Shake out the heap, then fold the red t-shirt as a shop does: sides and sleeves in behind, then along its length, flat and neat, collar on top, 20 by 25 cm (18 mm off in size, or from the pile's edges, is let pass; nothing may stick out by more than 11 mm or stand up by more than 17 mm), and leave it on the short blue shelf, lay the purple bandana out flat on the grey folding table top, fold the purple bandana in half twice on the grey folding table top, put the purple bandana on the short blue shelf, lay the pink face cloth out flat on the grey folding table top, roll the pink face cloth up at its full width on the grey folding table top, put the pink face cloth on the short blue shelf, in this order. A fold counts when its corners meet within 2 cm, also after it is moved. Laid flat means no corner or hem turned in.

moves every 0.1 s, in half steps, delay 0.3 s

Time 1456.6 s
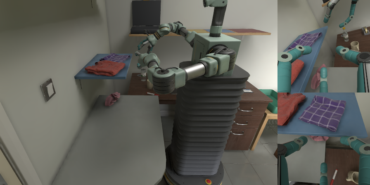C528 R508583588423564499532539587078t500454647i541523647m459524647e593549646 L505587537471522593594490531062t500539647i534481647m466480646e529575411

R477496508499504502500t500504499i495497499m505497499 L466466511486472479500
R479496509499504502500t500510498i489494497m511494497 L463476514488470480500
R481496510497506501500t500502500i497499500m503499500 L458484518491470479500
R481498510496506498500t500498501i503502501m497502501 L453488524491470479500
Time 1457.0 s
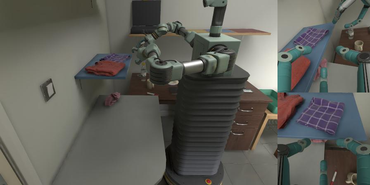C528 R504583590423564500533538586065t500459646i535520646m465520646e591548646 L500581538463532587588484544062t500539647i534481647m466480646e526567417

R483498511496508498500 L448490529492470477500e486448568
R483498511496508498500 L446490532492472477500e489446571
R484498512496508500500 L445490534492472477500
R483498511496506500500 L447494535492470477500
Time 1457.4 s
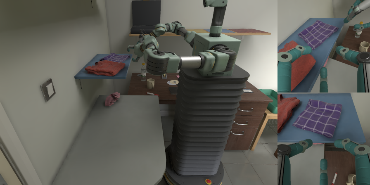C528 R500584592424564502536540585058t500462646i531518646m468519646e590548645 L492579542452544576575476561062t500539647i534481647m466480646e523559425

R481498510496506500500 L446494537491470479500
R479498509494508499500 L443498537491470479500
R478500511494508499500 L440504540491470479500
R478500511494510499500 L439510542493470480500
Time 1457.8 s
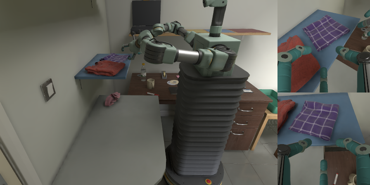C528 R497584595424565503539542582062t500461647i534520646m466520646e589548645 L482578548447554565560470574062t500539647i534481647m466480646e522550438

R476500510496508500500 L439516544493470480500
R477498508496508500500 L440518543494472481500
R481498506496506498500 L451518535495476484500
R486498504496506498500 L463516526495482488500
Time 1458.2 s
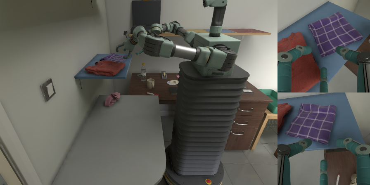C528 R493585597425566505544544578062t500461647i534520646m466520646e587548644 L471580555444564552542468585062t500539647i534481647m466480646e521546453

L482508513497488494500
L494502503
hold
hold
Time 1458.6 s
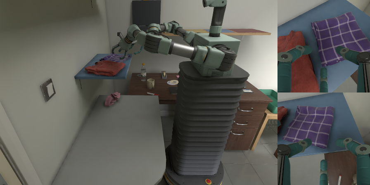C528 R489585599426567506547546576062t500461647i534520646m466520646e584548643 L462584561444571543527467590062t500539647i534481647m466480646e523546469

hold
hold
hold
hold
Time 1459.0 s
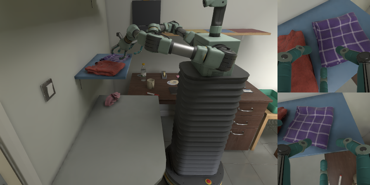C528 R489585598426567506547546575062t500461647i534520646m466520646e584548643 L462584561444572541525467591062t500539647i534481647m466480646e524546472

R501498498
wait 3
R497496496 L501498498
R492496493 L498498499
R482496490498502499500 L495498502
R477498488497502496500 L492498502
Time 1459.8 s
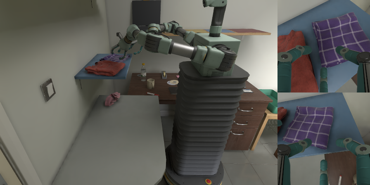C528 R489585599426567506547546575062t500461647i534520646m466520646e584548643 L462584561444572541525468591062t500539647i534481647m466480646e524547472

R471498486496504495500e467484482 L490500501
R471500486 L490502501
R471498486497502496500 L490502501
R471498486497502496500 L490502501
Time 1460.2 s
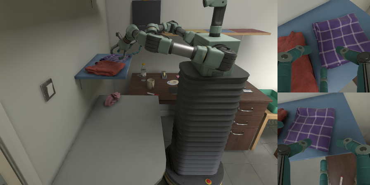C528 R486585598426567506548546575062t500461647i534520646m466520646e581547642 L461584562444572541525468591062t500539647i534481647m466480646e524547473

R472500489496504495500 L492504502
R472502489496504495500 L492506502
R472506489496504495500 L492510502
R472508489497502496500 L492512502500502500500
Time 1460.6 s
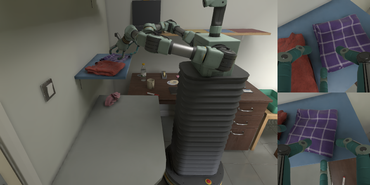C528 R480586596428570506551546573062t500461647i534520646m466520646e576544639 L458585563444572541525468591062t500539647i534481647m466480646e524548476

R477514492 L493518501
R483520493498500499500 L496522500
R491524495 L498526499
R497526496 L503526499
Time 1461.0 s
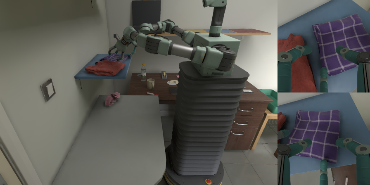C528 R475587595430572506554546571062t500461647i534520646m466520646e571544636 L456587564444572542526468591062t500539647i534481647m466480646e525550478

R501524498 L504520497
R503518499 L504514497
hold
R504502497 L505502496
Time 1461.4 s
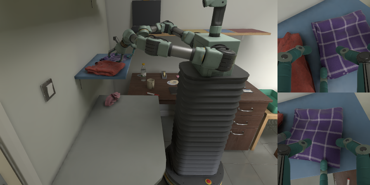C528 R472592594431572505554547570062t500461647i534520646m466520646e568546635 L455592564445572542526468591062t500539647i534481647m466480646e525553479

hold
Rm498501501 L504500497m499499501
Lm498499501
Rm497502501
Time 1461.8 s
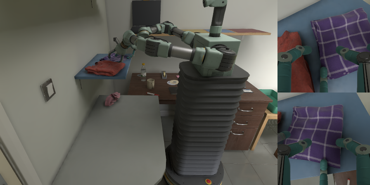C528 R473594594431572505554547570061t500461647i534520646m468519646e568547635 L455593564444572542526468591061t500539647i534481647m467481646e524554479

Lm497498501
hold
Rm496503501 Lm496498501
hold
Rm495503501
L505500498m495498501
Rm495504501 Lm495497501
L507500499
L507500499
Rm494504502 L510500499m494498501
L510500499m493498501
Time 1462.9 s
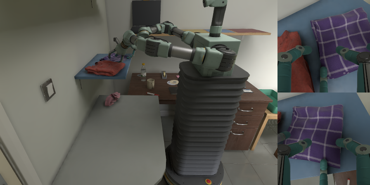C528 R473594594431572505554547570061t500461647i534520646m468519646e568547635 L455593564445572542526468591061t500539647i534481647m468481646e524554479

hold
R501502498m494504501 L507500499
L507500499m492498501
L510500499
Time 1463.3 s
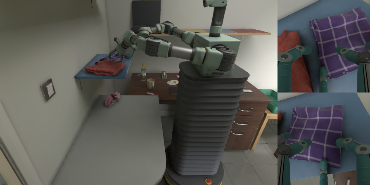C528 R473593594431572505554547570061t500461647i534520646m467519647e568547635 L456593565445572542526468591061t500539647i534481647m468481646e524554478

Rm493505501
L508502498m492497501
hold
hold
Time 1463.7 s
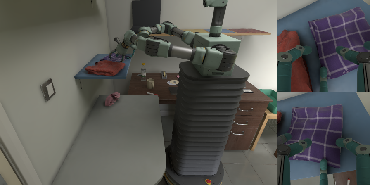C528 R473593594431572505554547570061t500461647i534520646m467519647e568547635 L457593565444572542526468591061t500539647i534481647m467481646e524554478

Rm493505501
Lm491497502
Rm492505501
Lm491496502
Lm491496501
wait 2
R502498496m492505500 L501496498
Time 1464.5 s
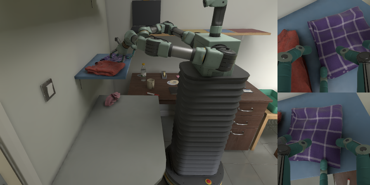C528 R473593594431572505554547570061t500461647i534520646m467519647e568547635 L458593565444572542526468591061t500539647i534481647m467481647e524553478

R502492496 L501490498501498498500m490496501
R502482496 L501482498
R504474497502502501500 L505474496503498499500
R507466499m495503501 L509470496m495497500
R512466500m501500500 L514466492m499499500
R516466500500500500500m505497500 L517470489m506502499
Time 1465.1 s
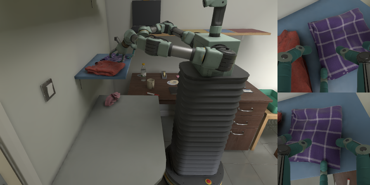C528 R472592594431572505554547570065t500461647i534520646m462522646e568546635 L457592565445572541525467591065t500539647i534481647m461479648e524553479

R521470503m506496500 L520476488m507503499
R524474502m505497500 L520482488m506503499
R528478504 L522488489
R529480502 L519492490m502501500
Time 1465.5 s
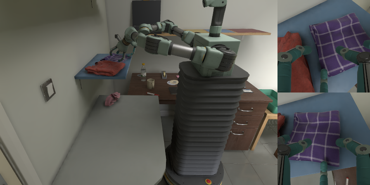C528 R474588595431572506554546570066t500461647i534520646m461523647e569544635 L458588565445572542525467591067t500539647i534481647m460478647e524550477

R530482503e519492508 L521494491
R530482503 L521496491
R530484503 L522496489
R533488502 L522496489
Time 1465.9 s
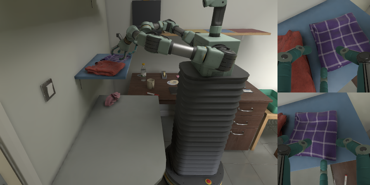C528 R478584596431572506554546570062t500461647i534520646m466520647e573543637 L462586563444572542525467591062t500539647i534481647m466480647e524548474

R533490502 L519496490
R529492502 L518496492
R522492501 L515496494
hold
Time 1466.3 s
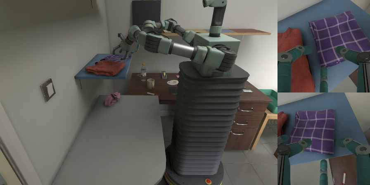C528 R483582596431572506554546570062t500461647i534520646m466520647e576542639 L465585562444572542525466591062t500539647i534481647m466481647e524547471

L506498497
hold
hold
hold
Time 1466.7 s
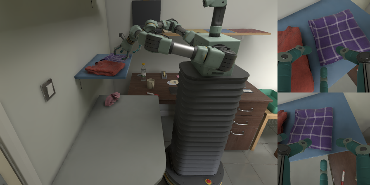C528 R486581597431572506554546570062t500461647i534520646m466520647e579543640 L467585561444572542525466591062t500539647i534481647m466481647e523546470

R510496494502498501500 L514488487
R516496491504496502500 L526476478502500501500
R526494485505492503500 L543460459504498502500
R534492480507488504500 L555452446504498502500
R538490477506488506500 L561450433505500503500
